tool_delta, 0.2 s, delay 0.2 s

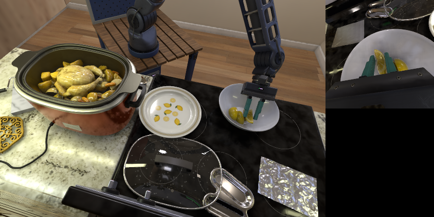R 367 561 372, -21 67 -71, -94 5 33, 28. Camera 629, 3 82 58, 100 -4 0

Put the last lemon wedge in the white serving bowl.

R488500520500500500516
